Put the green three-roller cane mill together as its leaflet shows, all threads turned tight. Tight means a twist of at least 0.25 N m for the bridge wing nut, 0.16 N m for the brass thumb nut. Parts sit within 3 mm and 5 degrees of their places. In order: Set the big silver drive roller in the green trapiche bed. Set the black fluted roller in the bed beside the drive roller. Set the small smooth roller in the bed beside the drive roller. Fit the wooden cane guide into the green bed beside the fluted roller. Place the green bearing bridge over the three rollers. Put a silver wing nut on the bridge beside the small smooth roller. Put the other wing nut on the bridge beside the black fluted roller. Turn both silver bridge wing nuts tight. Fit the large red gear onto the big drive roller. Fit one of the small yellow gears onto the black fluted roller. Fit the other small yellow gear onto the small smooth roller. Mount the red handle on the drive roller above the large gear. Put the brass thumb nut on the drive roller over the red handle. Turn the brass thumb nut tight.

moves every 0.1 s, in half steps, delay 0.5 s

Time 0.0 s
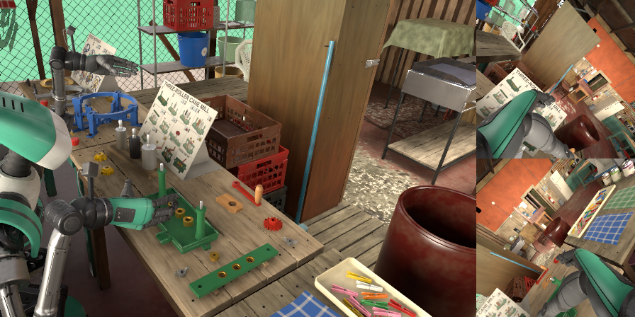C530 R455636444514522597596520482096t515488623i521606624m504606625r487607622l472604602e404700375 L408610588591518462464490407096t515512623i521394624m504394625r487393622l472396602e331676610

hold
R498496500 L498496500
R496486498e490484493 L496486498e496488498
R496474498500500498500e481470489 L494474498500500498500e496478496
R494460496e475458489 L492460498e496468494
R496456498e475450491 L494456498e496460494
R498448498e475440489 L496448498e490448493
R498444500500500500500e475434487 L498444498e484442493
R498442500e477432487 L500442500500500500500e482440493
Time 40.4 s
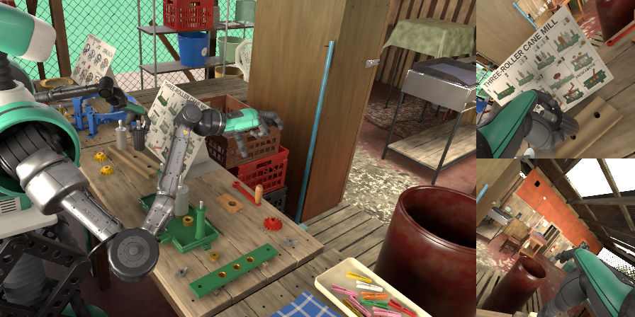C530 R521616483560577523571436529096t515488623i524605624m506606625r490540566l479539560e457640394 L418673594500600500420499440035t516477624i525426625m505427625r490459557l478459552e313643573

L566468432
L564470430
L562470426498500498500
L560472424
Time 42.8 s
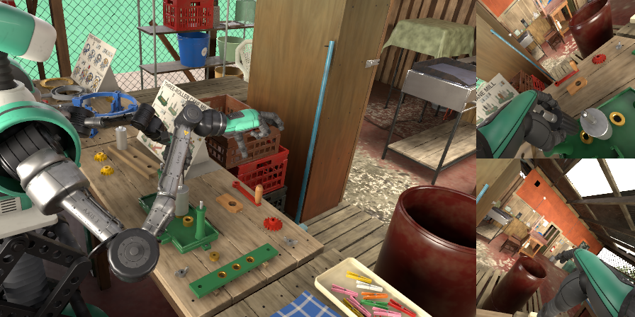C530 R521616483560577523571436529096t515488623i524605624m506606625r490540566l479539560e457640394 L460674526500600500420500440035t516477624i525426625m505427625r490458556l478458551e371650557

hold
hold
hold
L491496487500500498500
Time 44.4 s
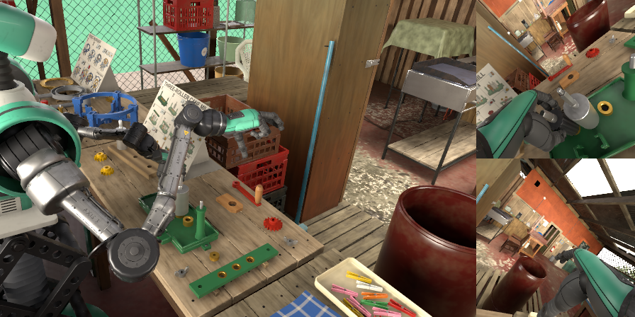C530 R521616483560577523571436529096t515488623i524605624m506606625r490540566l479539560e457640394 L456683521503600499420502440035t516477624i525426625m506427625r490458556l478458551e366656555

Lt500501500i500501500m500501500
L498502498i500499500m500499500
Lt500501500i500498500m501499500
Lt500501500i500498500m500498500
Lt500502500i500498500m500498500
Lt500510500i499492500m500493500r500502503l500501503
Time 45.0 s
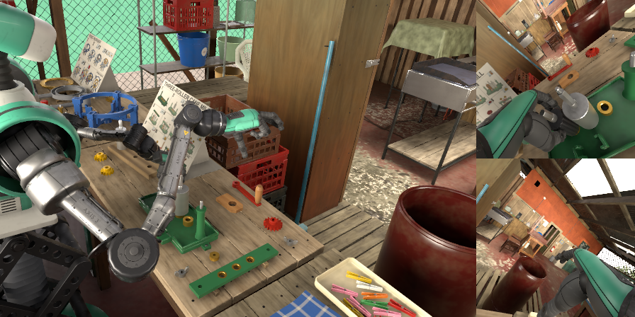C530 R521616483560577523571436529096t515488623i524605624m506606625r490540566l479539560e457640394 L456683521503600499420502440037t515477624i524425625m506426625r490457556l478458551e366656555

Li499491500m500491500r500503504
Lt500507500i499494500m500493500r500502506l501502506
Lt500502500i499500500m499500500l501501504
L500488500i500504500m499504500r500500503l500500503
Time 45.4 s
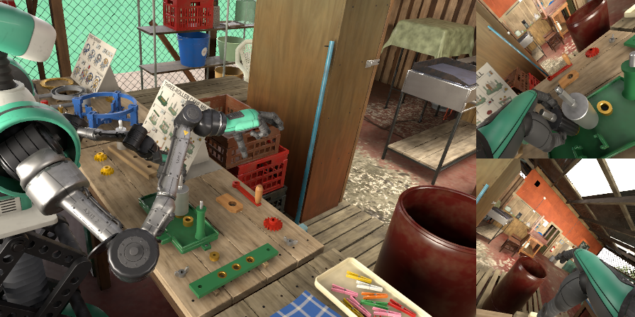C530 R521616483560577523571436529096t515488623i524605624m506606625r490540566l479539560e457640394 L456684521503600499420502440041t515479624i525423625m507423626r490457556l478458551e366656555

L500468500t500499500i500504500r500500502l500500502e512486507
L500438500t500505500i500498500m500497500r500500502
L500414502i500496500r500500502
L499404514503504488500r500500502l501500501
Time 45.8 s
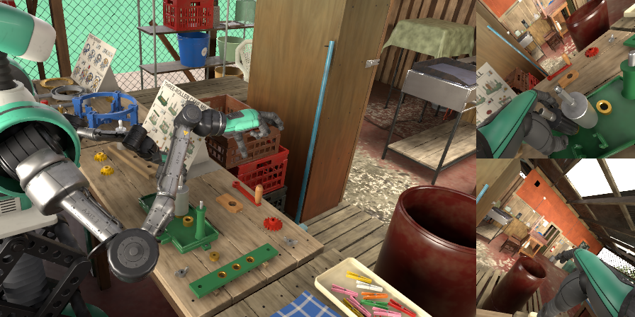C530 R521616483560577523571436529096t515488623i524605624m506606625r490540566l479539560e457640394 L456684520503600499420502440058t515488624i523415625m507415626r490460562l478460556e366656555

L496414538508510469500r500500502
L490436569513514455500
L482460593519516451500l500501501e382488567
L470478606523516457500e364480564
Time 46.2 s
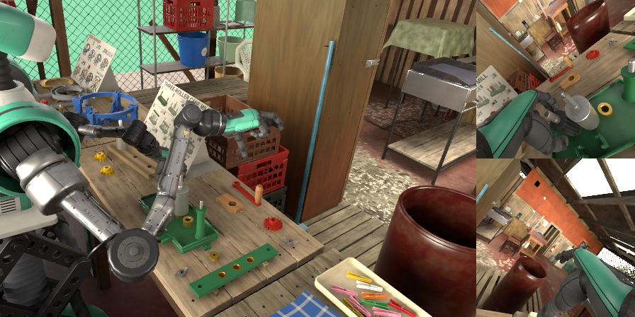C530 R521616483560577523571436529096t515488623i524605624m506606625r490540566l479539560e457640394 L456675521503600499420502440058t515490624i523417626m506416626r490460564l478460558e369652556

L462492606526516466500e363470552
L458500605527514478500e372460540
L454502603525512488500
L450504601524510499500
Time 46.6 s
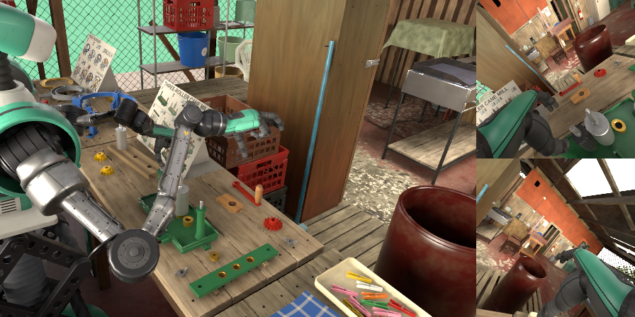C530 R521616483560577523571436529096t515488623i524605624m506606625r490540566l479539560e457640394 L456659530526597504419524447064t515493624i524414625m506414626r490460566l479460559e356650566

L444504598520510507500
L440504596517508513500
L436504594511508519500
L433506590507508524500
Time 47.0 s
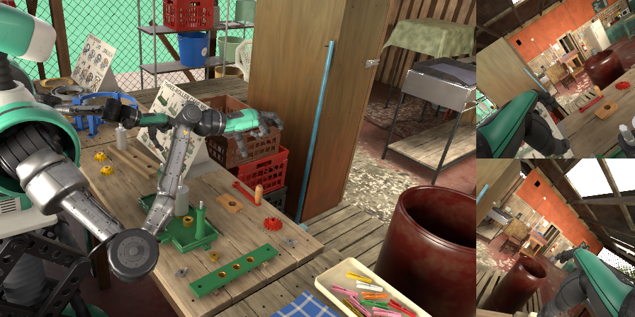C530 R521616483560577523571436529096t515488623i524605624m506606625r490540566l479539560e457640394 L451657553547587516422549462064t515493624i524414625m506414626r490460566l479461560e330642576

L431504588502508528500
L427504585496508530500
L423502585492508531500
L419504583486510531500
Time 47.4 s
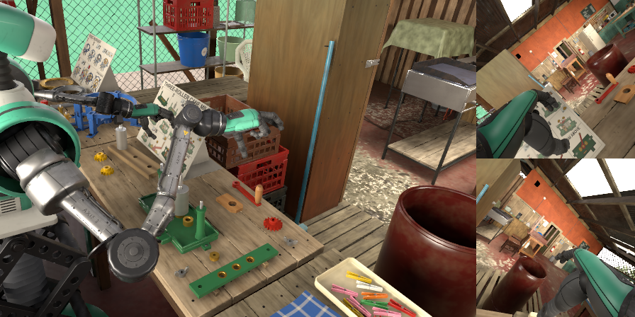C530 R521616483560577523571436529096t515488623i524605624m506606625r490540566l479539560e457640394 L438659576542587525416548475064t515493624i524414625m506414626r490460566l479461560e313628580

L417506579482510529500
L414508575478510527500
L412512571475510526500
L412516563477510519500
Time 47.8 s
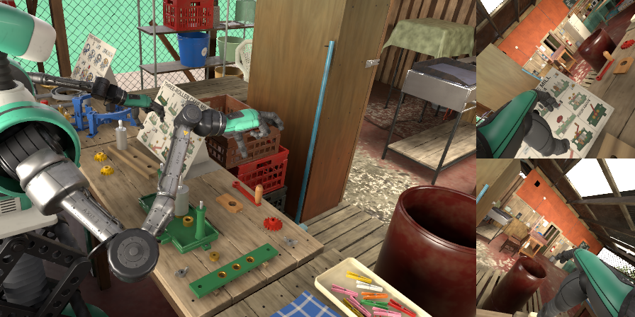C530 R521616483560577523571436529096t515488623i524605624m506606625r490540566l479539560e457640394 L422660595525594523406529480064t515493624i524414625m506414626r490460566l479461560e303614579

L413524555485508513500
L428536542490504507500
L456552527496502502500
L481556511
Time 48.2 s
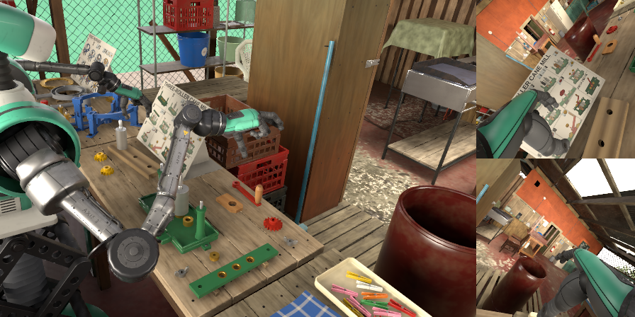C530 R521616483560577523571436529096t515488623i524605624m506606625r490540566l479539560e457640394 L404663611506599508401507484064t515493624i523414625m506414626r490460566l479461560e298609577

L494548502
L500530500
hold
L500502500
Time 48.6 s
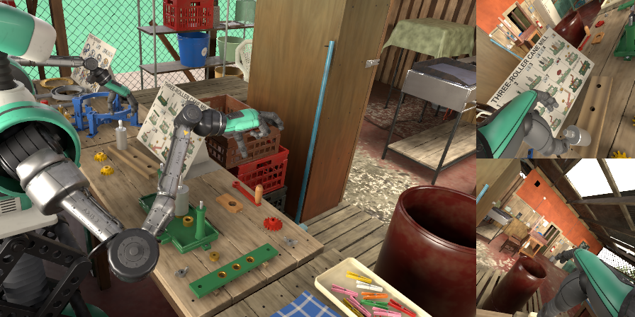C530 R521616483560577523571436529096t515488623i524605624m506606625r490540566l479539560e457640394 L391668620501600500401501488064t515493624i523414625m506414626r490460566l479461560e296607576

hold
hold
hold
L500516498
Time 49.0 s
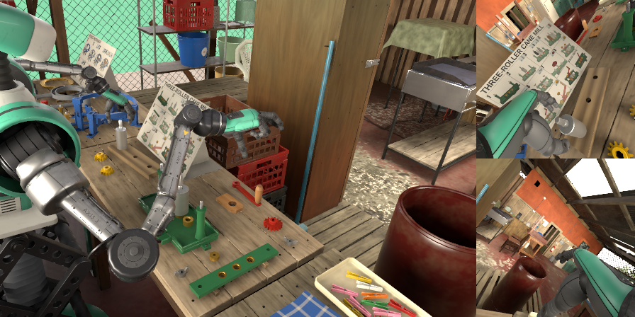C530 R521616483560577523571436529096t515488623i524605624m506606625r490540566l479539560e457640394 L390677621500600500401500488064t515493624i524414625m506414626r490460566l479461560e296608576

L500532496
L498542496
L498542498
L498536500
L500528500
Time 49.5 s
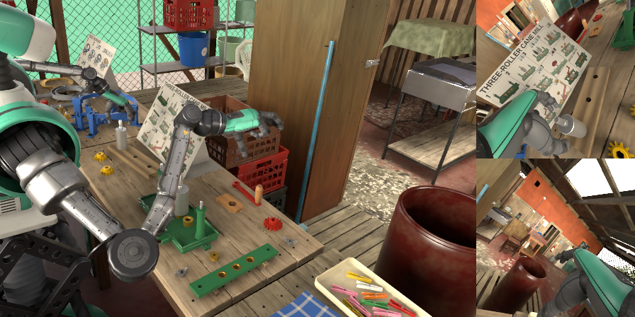C530 R521616483560577523571436529096t515488623i524605624m506606625r490540566l479539560e457640394 L389678621500600500401500488064t515493624i524414625m506414626r490460566l479461560e296608576

L500514500
hold
hold
hold
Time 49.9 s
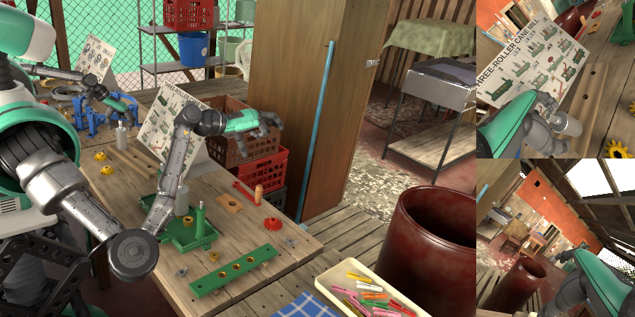C530 R521616483560577523571436529096t515488623i524605624m506606625r490540566l479539560e457640394 L389686620500600500401500488064t515493624i524414625m506414626r490460566l479461560e298611577

hold
Lt500495500i500505500m500505500
hold
Lt500495500m500505500
Lt500495500i500505500m500505500
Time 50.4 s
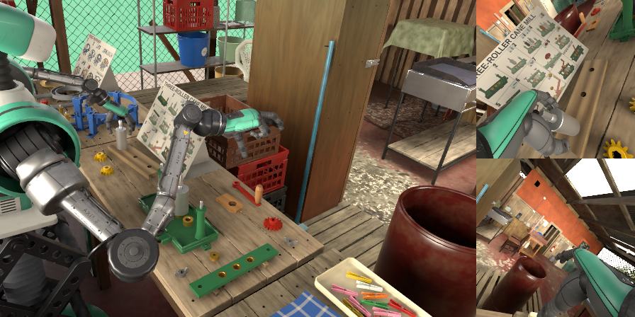C530 R521616483560577523571436529096t515488623i524605624m506606625r490540566l479539560e457640394 L389688620500600500401500488064t515493624i524414625m506414626r490460566l479461560e298612577

Lt500496500i500505500m500505500
Lt500496500i500505500m500506500
Lt500496500i500505500m500506500
Lt500496500i500505500m500506500
Lt500496500i500500499m500500499
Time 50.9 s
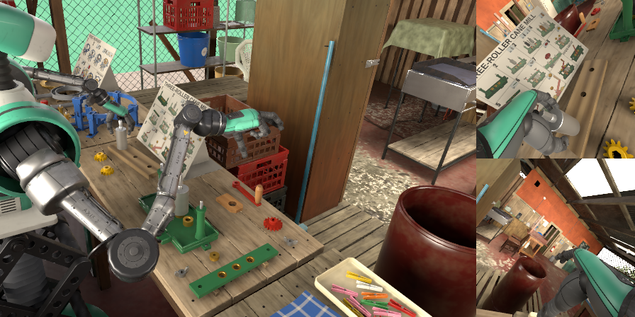C530 R521616483560577523571436529096t515488623i524605624m506606625r490540566l479539560e457640394 L389688620500600500401500488053t515488624i523419625m506420626r490460566l479461560e298612577

Lt500496500i500499500
Lt500496500
Lt500496500
Lt500496500
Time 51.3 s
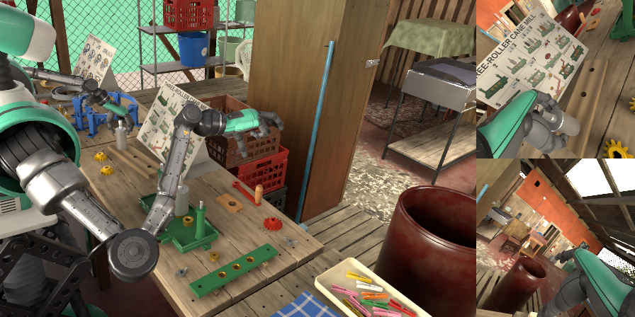C530 R521616483560577523571436529096t515488623i524605624m506606625r490540566l479539560e457640394 L389688620500600500401500488043t515483624i524424626m506425626r490460566l479461560e298612577

Lt500493499i500505499m500504499
Lt502476494i499514498m500512497r500500498l500499498
Lt504461485i498522495m499520494r500500497l501500497
Lt505457481i497523494m499522492
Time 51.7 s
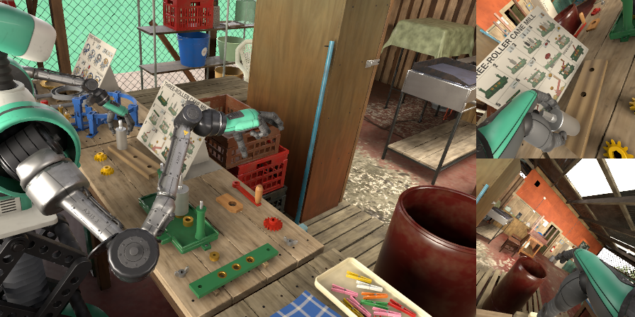C530 R521616483560577523571436529096t515488623i524605624m506606625r490540566l479539560e457640394 L389688620500600500401500488040t515478625i524423626m506423625r490460566l479461560e298612577

Lt505456480i497524493m500523492r500500497l501499497
L500490500i497525493r500500497l501499498
L502472500l500500498
L506458498r500500497l500500498
L514450495
L527450484
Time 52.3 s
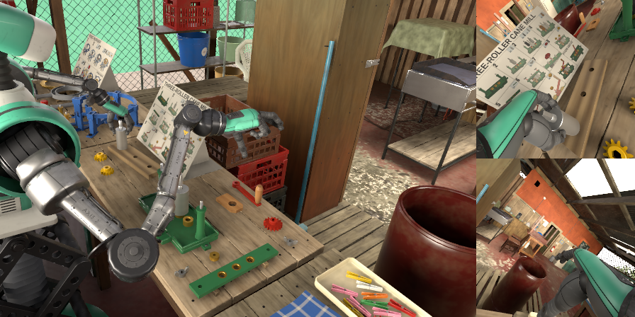C530 R521616483560577523571436529096t515488623i524605624m506606625r490540566l479539560e457640394 L389688620500600500401500488035t515476624i524425625m505426625r490460563l479461556e298612577

L547454475r500499497l500499498
L564460466
L576462457e533518516
L581462451e539518518
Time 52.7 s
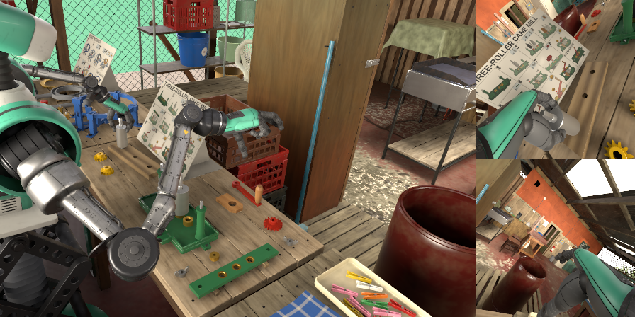C530 R521616483560577523571436529096t515488623i524605624m506606625r490540566l479539560e457640394 L390684620500600500401500488036t515476625i525425625m506426625r490460560l479460554e297610576

L581462447t506456479r499499499l500499499
L579464445
L579464443
L577464441r500498499
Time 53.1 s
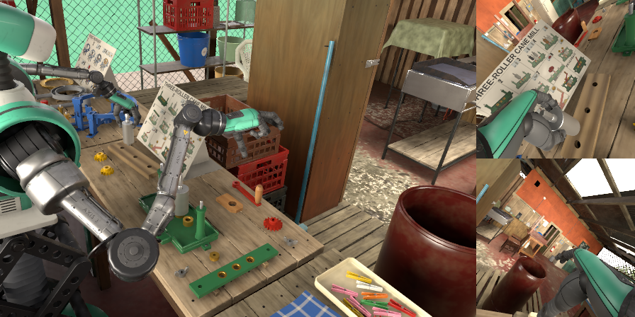C530 R521616483560577523571436529096t515488623i524605624m506606625r490540566l479539560e457640394 L404676612500600500401500488036t515476625i525425625m506426625r490459557l478459552e302613578

L574466439
L574466439498500498500
L574468435e567514510
L572470434e569510508
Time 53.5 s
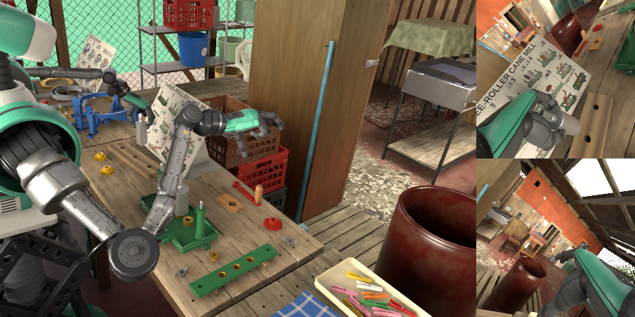C530 R521616483560577523571436529096t515488623i524605624m506606625r490540566l479539560e457640394 L418670602500600500401500488035t516476624i525425625m506426625r490458556l478458551e311618582

L570470432e570510504
L568470430e572512500
L566470426e574508498
L564472426e574508494
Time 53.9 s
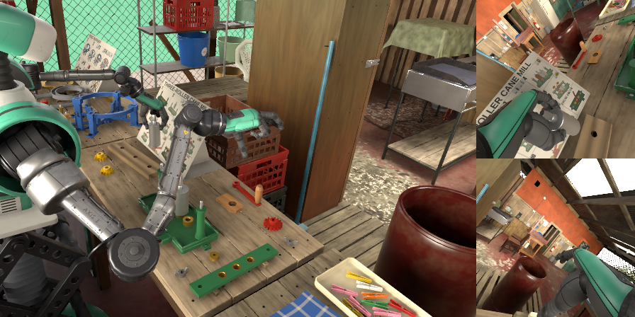C530 R521616483560577523571436529096t515488623i524605624m506606625r490540566l479539560e457640394 L433665589500600500401500488035t516476624i525425625m506426625r490457556l478458551e324622583

L562474424e574502492
L559474422e575500487
L557474418e575500483
L555476417e571498480
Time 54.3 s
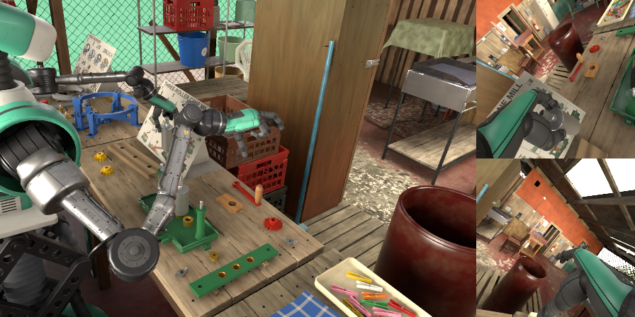C530 R521616483560577523571436529096t515488623i524605624m506606625r490540566l479539560e457640394 L447661575500600500401500488035t516476624i525425625m506426625r490457556l478458551e339625583

L553478415e571496476
L549480413e570496472
L545482411498500500500e568496468
L541482409e566494464
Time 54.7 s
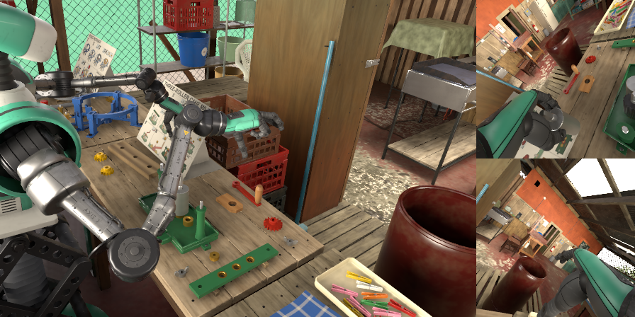C530 R521616483560577523571436529096t515488623i524605624m506606625r490540566l479539560e457640394 L461656556500600500401500488035t516476624i525425625m506426625r490457556l478458551e354626580

L537484408e564494462
L532488404e560496460
L528492404e557496456
L524494404e551496455
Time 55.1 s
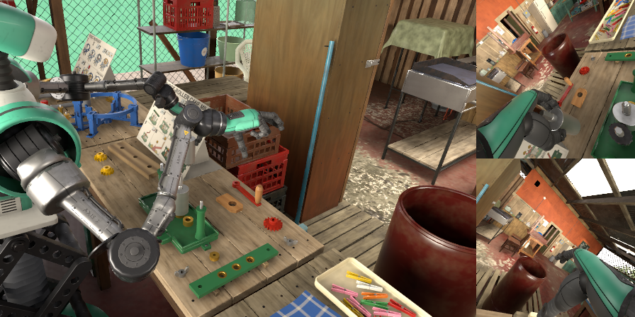C530 R521616483560577523571436529096t515488623i524605624m506606625r490540566l479539560e457640394 L469654541500600500401500488035t516476624i525425625m506426625r490457556l478458551e369625574

L516500405e545500455
L509508417e536504460
L502518436e522508471
L500532462e509514481
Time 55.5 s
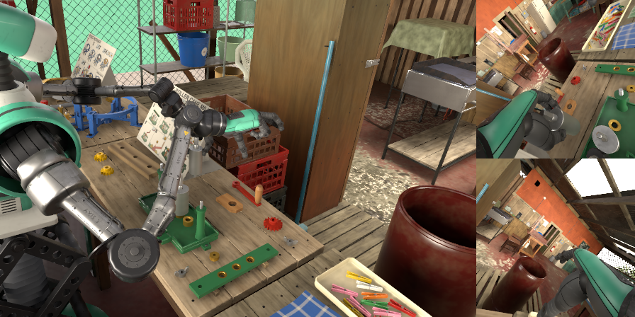C530 R521616483560577523571436529096t515488623i524605624m506606625r490540566l479539560e457640394 L477653519500600500401500488035t516476624i525425625m506426625r490457556l478458551e381624565

L497552484e498524492
L498562498e492528496
L498566502e490530497
L498552500e492524496
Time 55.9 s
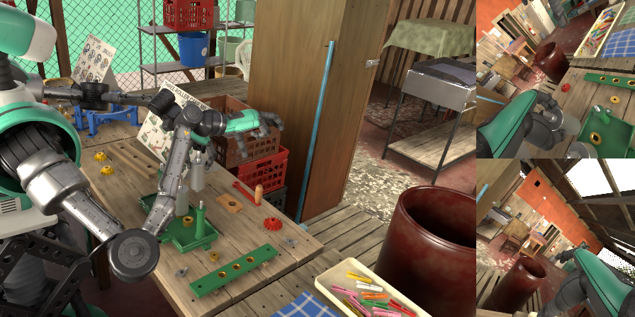C530 R521616483560577523571436529096t515488623i524605624m506606625r490540566l479539560e457640394 L478656504500600501401500488035t516476624i525425625m506426625r490457556l478458551e389625556

L498538498e494516498
L498518498e496508498
L498504500e498502500
hold
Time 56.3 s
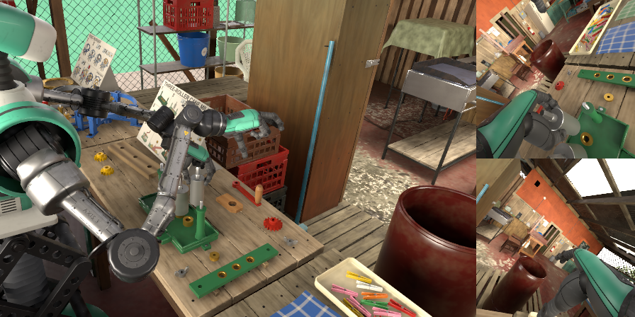C530 R521616483560577523571436529096t515488623i524605624m506606625r490540566l479539560e457640394 L478669503500600500401500488035t516476624i525425625m506426625r490457556l478458551e388631555

hold
hold
hold
L498492498
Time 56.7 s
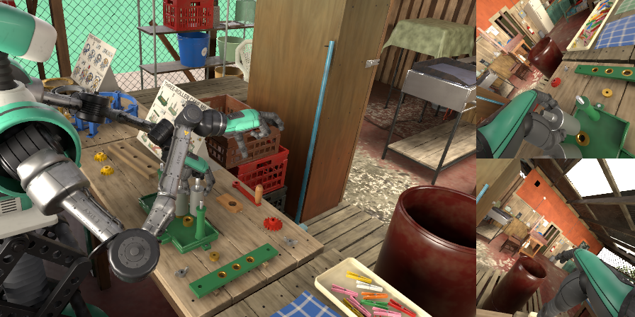C530 R521616483560577523571436529096t515488623i524605624m506606625r490540566l479539560e457640394 L478676502500600500401500488035t516476624i525425625m506426625r490457556l478458551e387634554

hold
hold
L496492498
hold
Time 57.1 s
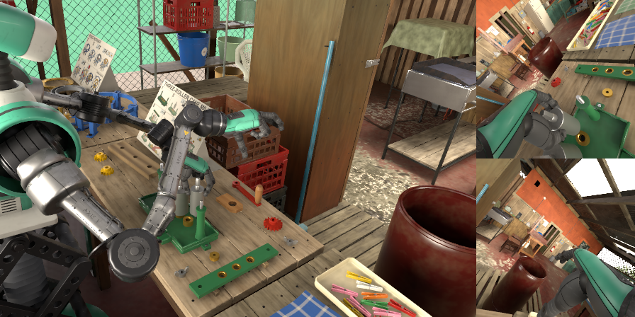C530 R521616483560577523571436529096t515488623i524605624m506606625r490540566l479539560e457640394 L478676502500600500401500488035t516476624i525425625m506426625r490457556l478458551e387634554

hold
hold
L486494495
L471498492502500500500
L465504490
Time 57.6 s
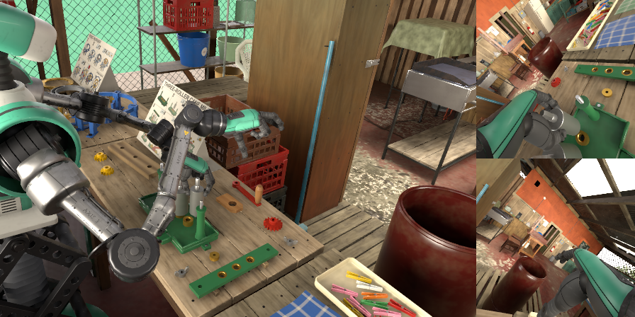C530 R521616483560577523571436529096t515488623i524605624m506606625r490540566l479539560e457640394 L478676502500600500401500488035t516476624i525425625m506426625r490457556l478458551e386634555

L471506492502500502500
L482512497
L492518500502500500500
L496520500
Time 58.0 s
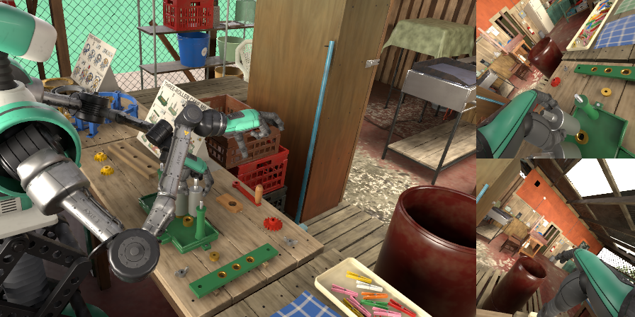C530 R521616483560577523571436529096t515488623i524605624m506606625r490540566l479539560e457640394 L475677502500600501401500488035t516476624i525425625m506426625r490457556l478458551e385634555

L498518498
L498506498
hold
hold
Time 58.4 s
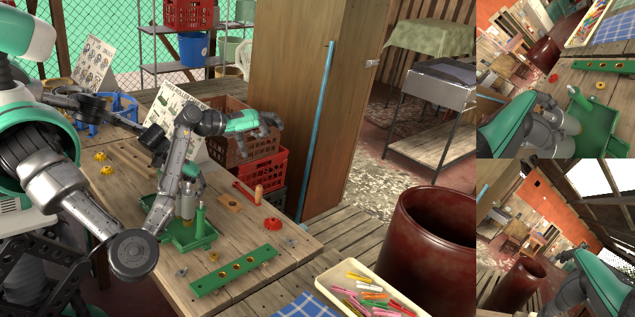C530 R521616483560577523571436529096t515488623i524605624m506606625r490540566l479539560e457640394 L472681501500600502401500488035t516476624i525425625m506426625r490457556l478458551e383637556

L498496500
L498502500t504466487i497519496m499517494
Lt501488497i499507499m500506498
Lt500501500i500499500m500499500
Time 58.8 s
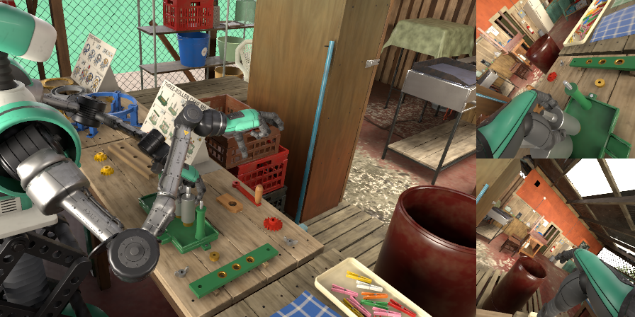C530 R521616483560577523571436529096t515488623i524605624m506606625r490540566l479539560e457640394 L472683501500600502401500488035t516476624i525425625m506426625r490457556l478458551e383638556

Li500499500m501499500
Lt500502500i500499500m500499500
Lt500502500i500498500m500498500
Lt500506500i500495500m500495500r500501501l500501501
Lt500511500i499490500m500490500r500501502
Lt499509500i499493500m500492500r500502506l501502505
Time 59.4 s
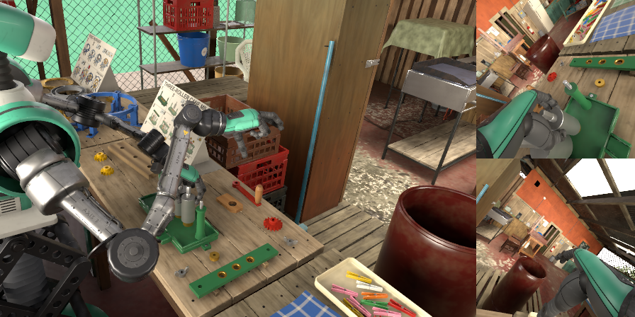C530 R521616483560577523571436529096t515488623i524605624m506606625r490540566l479539560e457640394 L471683501500600502401501488039t516477625i525423626m506424625r490457556l478458551e383638556

Lt499505500i499498500m500497500r500501504l501501504
L500496500t499501500i499503500m500503500r500502507l501501506
L500480500t500499500i500505500m500505500r500501505l500501504
L500456500t500499500l500501504e508478508
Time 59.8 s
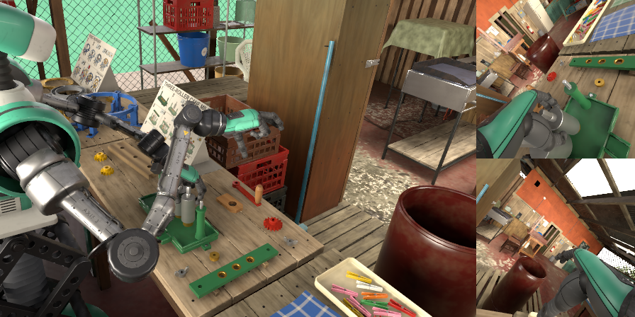C530 R521616483560577523571436529096t515488623i524605624m506606625r490540566l479539560e457640394 L471684501500600502401500488055t516485625i525415626m506416626r490458557l478459552e383638556

L500428500r500500502e513466509
L498410502t500504500i500497500m500497500e513462509
L492398506t500506500i500494500m500494500e509458513
R498502502t500503501i500494501m500497500 L483398517500500496500
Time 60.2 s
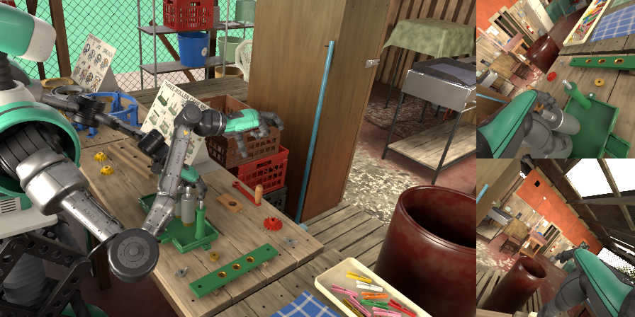C530 R521616483560577523571436529096t515488623i524605624m506606625r490540566l479539560e457640394 L471682501500600502401500488056t515488625i524417626m506417626r490460564l479461558e383638556

R497516510t500508501i500489501m500492500 L470412540501502476500
R493534522498498500500t500512501i500487501m500488500 L458432563501506452500
R488558539498496498500t500511500i500495500m500488500 L451456579504508438500
R483574551500494496500t500505500i500496500m500495500 L449472589508508435500e348524571
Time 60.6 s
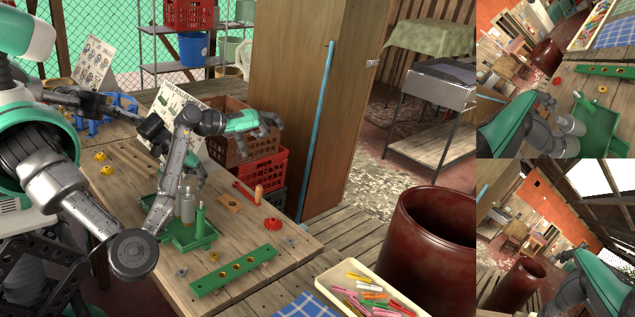C530 R521616483560577523571436529096t515488623i524605624m506606625r490540566l479539560e457640394 L471666502500600502401500488059t515490625i524416626m506416626r490460566l478461560e385630558

R481588557500492496500i500499500 L454484597511506445500e349514553
R484590561500490496500t500508501i500494500m500496500r500500498l500500499 L460492601514506459500e360500538
R484592563498490500500t500502500i500499500m500498500r500500499 L466498602513506477500
R484592563498490504500 L472500606511506491500
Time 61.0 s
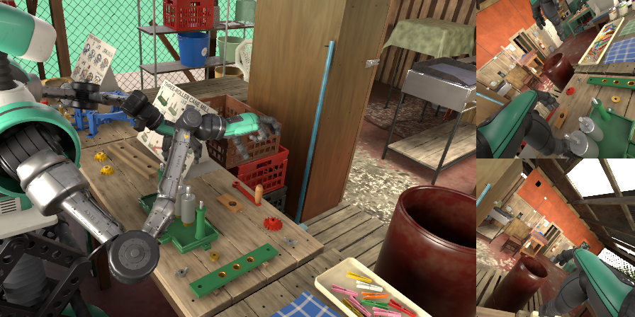C530 R520623487560577524571436530080t515499624i524593626m506595625r490540566l479539560e456643396 L465651513528596502404528492065t515493625i524413626m506413625r490460566l478461560e369630572

R486588565496490506500i500502500r500500501 L481500609506506504500
R486588565493488510500e494520540 L485502611501506512500
R488586567489488517500e503512548 L487502611497506516500
R490586567485488523500e505506556 L489502611493506520500
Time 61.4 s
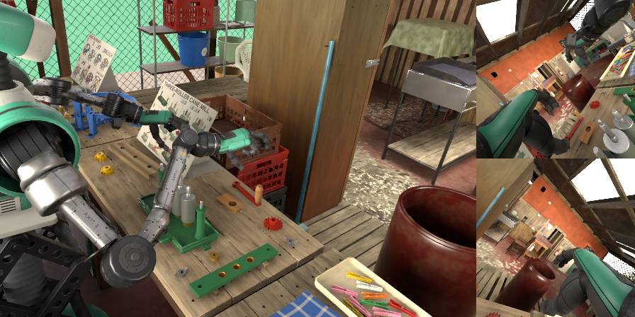C530 R517641500559576527567435534070t515505625i524589626m506591625r490540565l479539559e451652401 L458648533556583506417556499066t515493625i524413626m506413625r490460566l478461560e342630581

R492586565482488529500e510500566 L493500611489506519500
R494588564476488536500 L495500611489506515500
R496590562472488542500 L494502601492504508500
R498588560469488546500 L495502584
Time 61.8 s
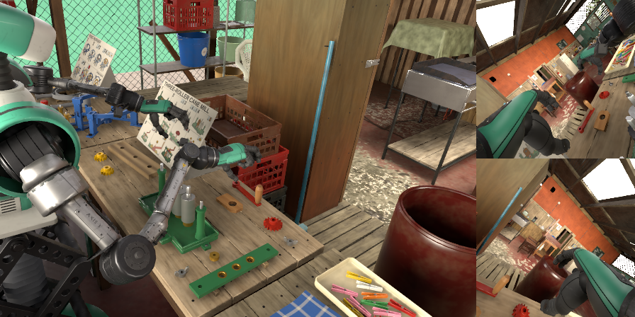C530 R514660513551581527569442543073t515503624i524591626m506591625r490540566l478539559e450657410 L455648556551586506414551504066t515493625i524413626m506413625r490460566l478461560e329620585

R499586546469488544500 L496502558
R498578534472490538500 L496502536
R499558516483494525500
R500538504 L498500504
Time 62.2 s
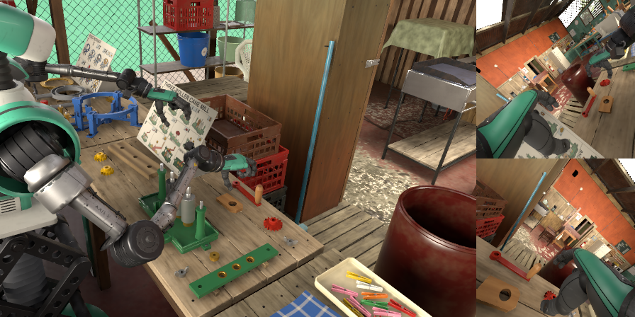C530 R512679527528595517576468556073t515502624i524591626m506591625r490540566l478539559e453656425 L454649578541591499409541504066t515493625i524413626m506413625r490460566l478461560e328612586

R502518498
R500506498 L500498498
hold
hold
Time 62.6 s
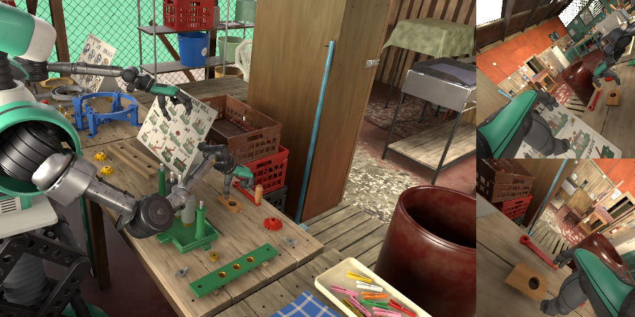C530 R511695534501600500576499565073t515503624i524591626m506591625r490540566l478539559e455651442 L454649588541591498409541504066t515493625i524413626m506413625r490460566l478461560e328612586

hold
hold
hold
L502500500
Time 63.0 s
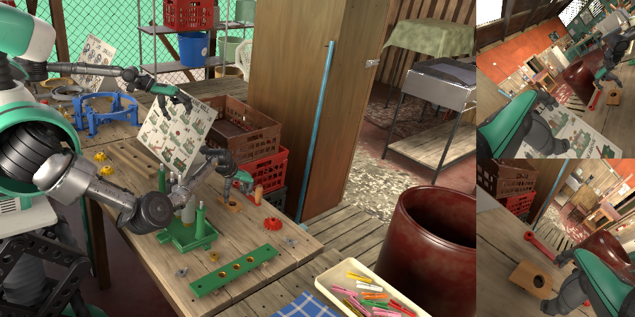C530 R511698534500600500576500565073t515502624i524591626m506591625r490540566l478539559e454652442 L454649587541591498409541504066t515493625i524413626m506413625r490460566l478461560e328612586

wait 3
R496512500500498500500
R494528502
R494540502
R496540502
